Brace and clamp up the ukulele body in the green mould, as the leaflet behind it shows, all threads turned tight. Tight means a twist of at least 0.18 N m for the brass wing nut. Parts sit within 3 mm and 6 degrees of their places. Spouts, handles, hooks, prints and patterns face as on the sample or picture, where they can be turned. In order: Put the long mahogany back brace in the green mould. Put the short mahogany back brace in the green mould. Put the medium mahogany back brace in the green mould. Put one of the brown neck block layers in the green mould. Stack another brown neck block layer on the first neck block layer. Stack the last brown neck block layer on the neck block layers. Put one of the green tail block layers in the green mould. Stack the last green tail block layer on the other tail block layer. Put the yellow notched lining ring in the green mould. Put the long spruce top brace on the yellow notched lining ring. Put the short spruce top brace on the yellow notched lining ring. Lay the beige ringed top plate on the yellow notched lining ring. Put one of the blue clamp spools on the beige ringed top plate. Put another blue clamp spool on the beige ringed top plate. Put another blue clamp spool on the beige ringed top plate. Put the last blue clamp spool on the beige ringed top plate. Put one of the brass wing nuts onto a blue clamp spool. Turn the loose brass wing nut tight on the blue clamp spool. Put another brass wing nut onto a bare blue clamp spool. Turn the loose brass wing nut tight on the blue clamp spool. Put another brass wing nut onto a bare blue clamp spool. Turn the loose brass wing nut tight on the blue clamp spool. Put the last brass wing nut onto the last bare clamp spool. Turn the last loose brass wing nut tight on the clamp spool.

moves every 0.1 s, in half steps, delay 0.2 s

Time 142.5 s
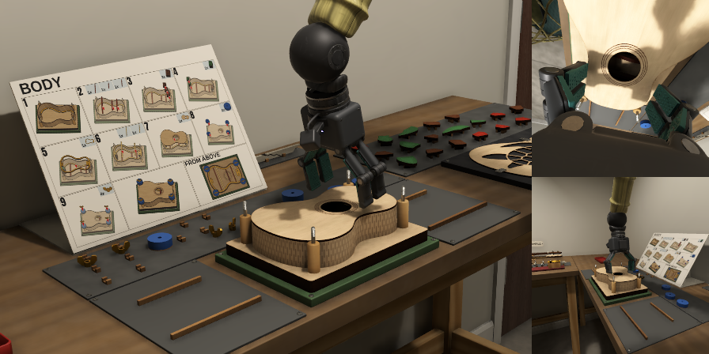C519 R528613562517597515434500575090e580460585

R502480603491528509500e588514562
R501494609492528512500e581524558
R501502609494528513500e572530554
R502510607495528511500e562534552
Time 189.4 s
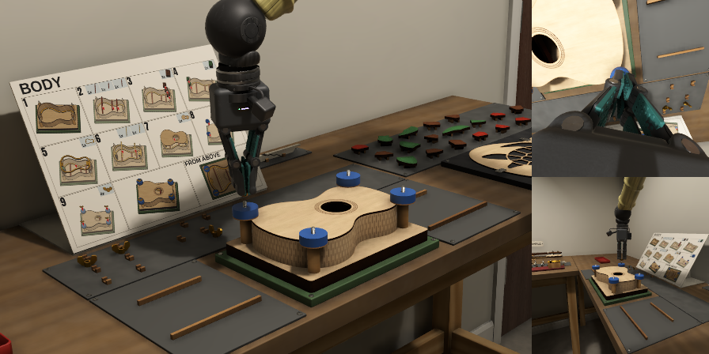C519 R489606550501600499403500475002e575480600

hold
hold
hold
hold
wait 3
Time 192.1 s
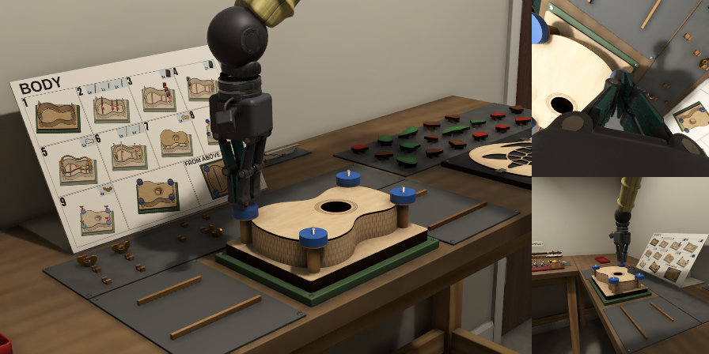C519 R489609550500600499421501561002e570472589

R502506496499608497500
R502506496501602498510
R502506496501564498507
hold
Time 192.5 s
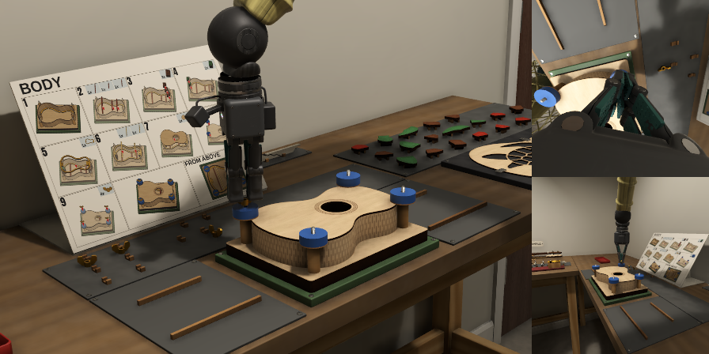C519 R489609550500600499489501599002e566462576

hold
R502498501
R501484498
R501474498501500498487e514492507
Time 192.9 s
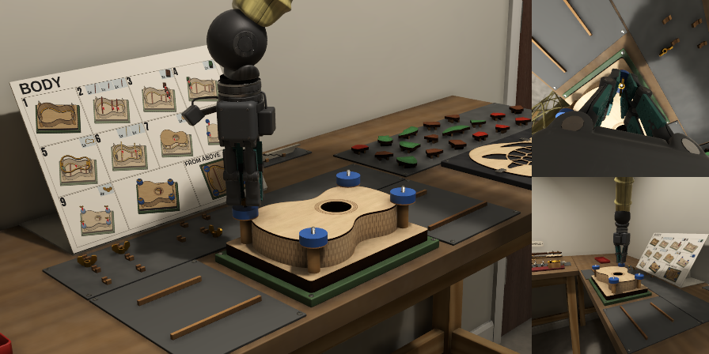C519 R489610550500600499517501598013e564459569

R503478504499500488500
R504488506495500478500
R504494511495502469500
R506496512495502464500
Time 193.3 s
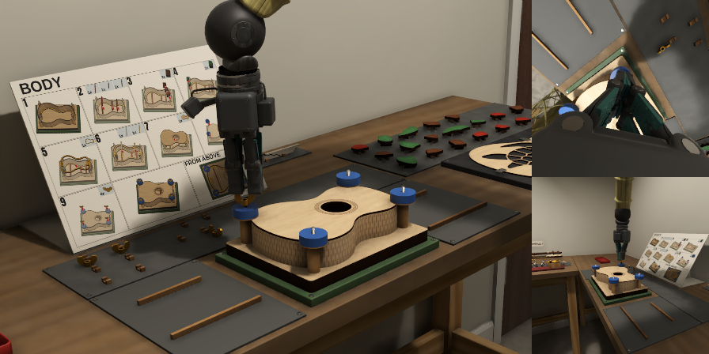C519 R490606550504600499517500599000e566459571

R507492512493500463500
R509492513493500463500
R507494512494500466500e470542508
R505496509496500471500e471538506
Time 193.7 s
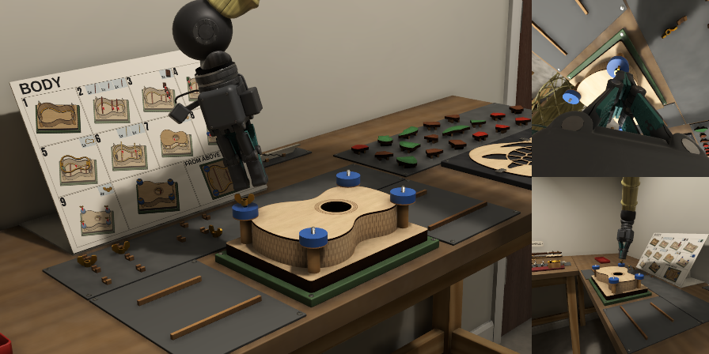C519 R491604552528596494518501598000e561467575

R503508504497500483500
R504520500
R520518496
R531506490
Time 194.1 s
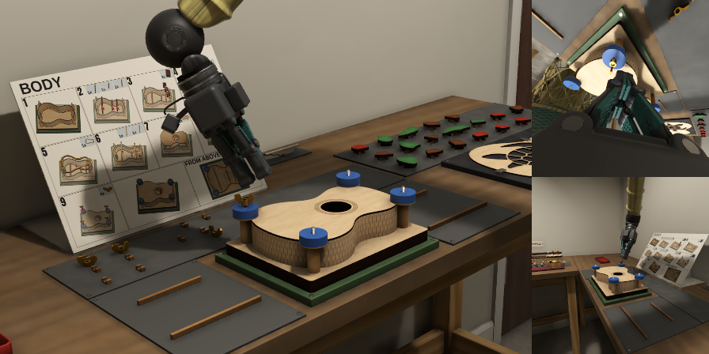C519 R492604554546588491518501598000e555474576

R517498477
R500498462
R490502451
R486502449
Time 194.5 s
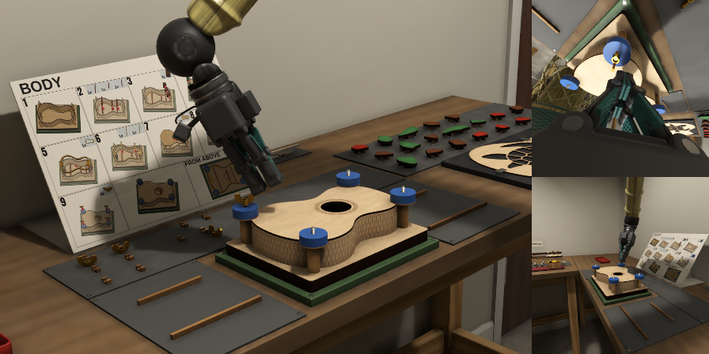C519 R496606552547588491518501598000e556473576

R476500471
R466500497e483520494
R465500512e488522503
R473502520e493516506
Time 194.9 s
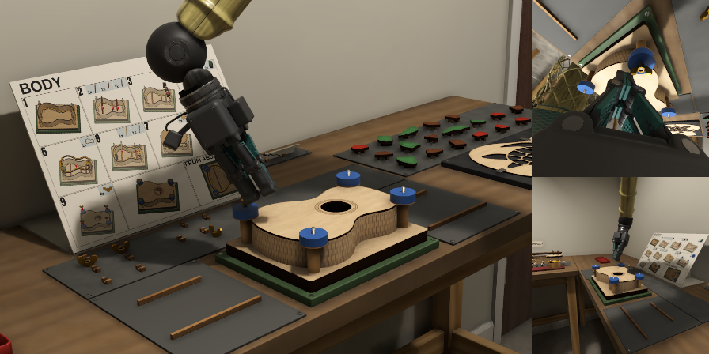C519 R493606543547588491518500598000e552473571

R484500528e498510510
R495500533e506506516
R505500540
R514502540
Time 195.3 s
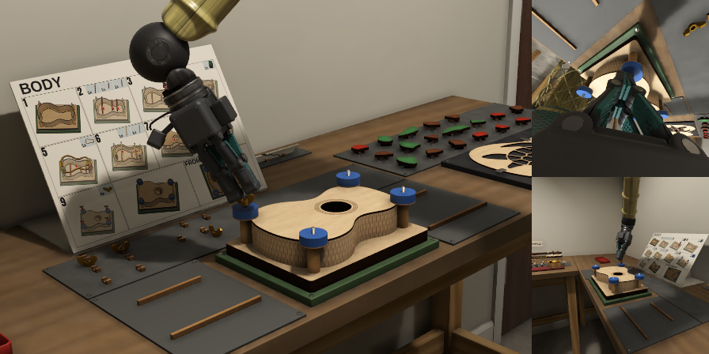C519 R487607547547588491518501598000e550477572

R520502527
R526502510
R537502497
R541502488
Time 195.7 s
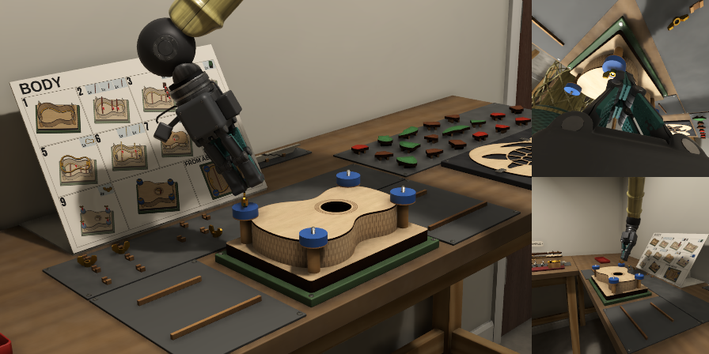C519 R489606554546588490518501598000e553477575

R525502474
R501500461e491498487
R489500448e483502481
R486500447e480502477
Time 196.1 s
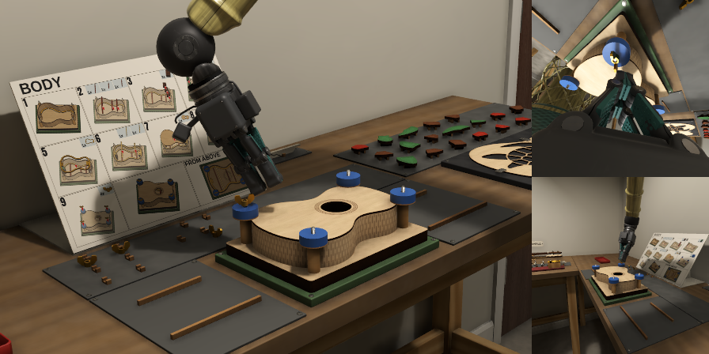C519 R496607552546588491518501598000e556473575

R476500471e480510482
R466500497e482518491
R465502512e485518499
R471502519e491514505
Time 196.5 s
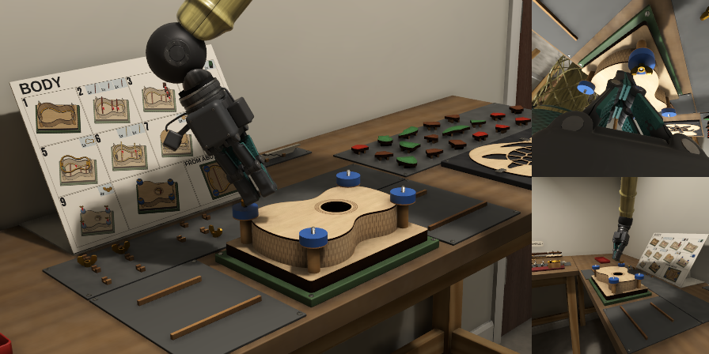C519 R493607543547588491518500598000e552474571

R484500528
R496500536
R505498540
R512502539
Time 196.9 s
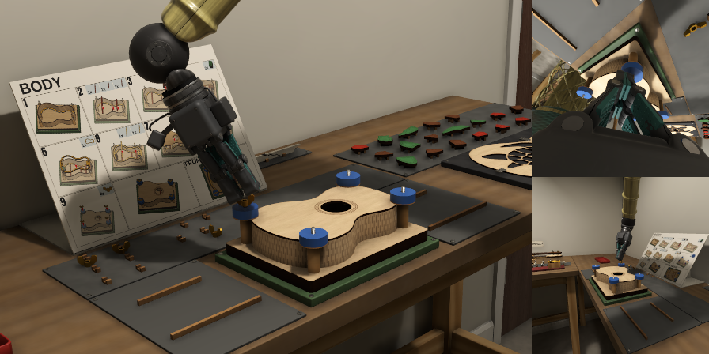C519 R487607547547588491518501598000e550477572

R521502526
R527502508
R537502497
R542504491
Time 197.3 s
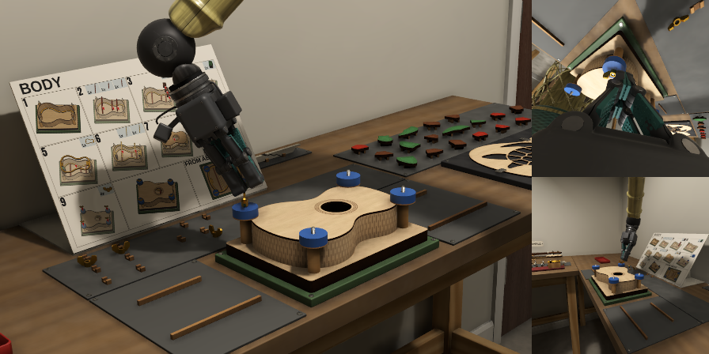C519 R489607554547588490518501598000e553477575

R526504477e505492498
R502500463e492500489
R492498470
hold
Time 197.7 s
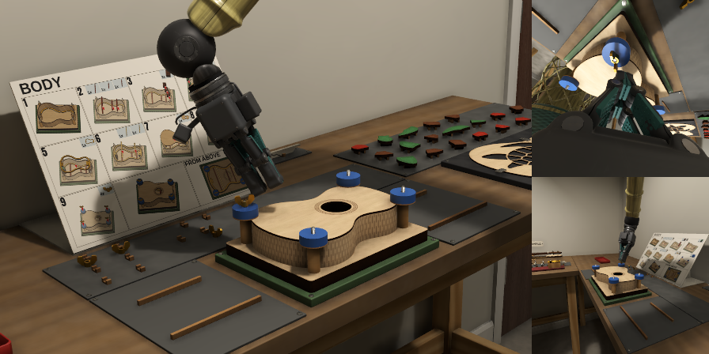C519 R496607552546588491518501598000e556474576

hold
R500500500
R499500497
R496500476
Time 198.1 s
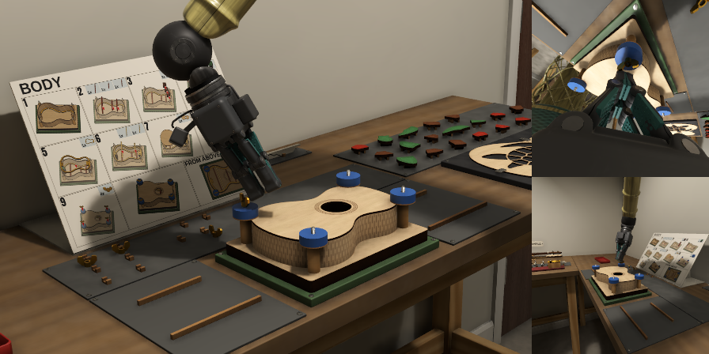C519 R495607549547588491518500598000e554474574

R490500460
R477500474
R464500496
R463500513
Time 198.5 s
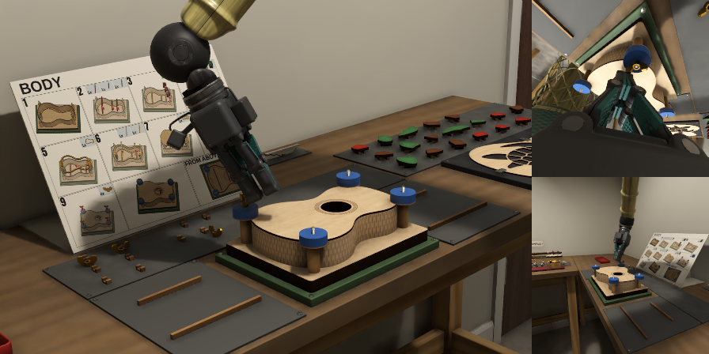C519 R494607544547588491518501598000e553473572

R473502520
R485502526
R497500534e507508519
R505500540e514504522
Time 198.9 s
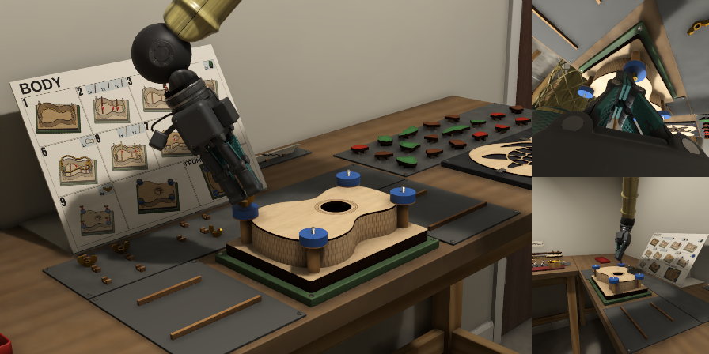C519 R488607546547588491518501598000e549476571

R513502542e517500521
R520502527e517494515
R526500510e515488510
R537502497e517484506
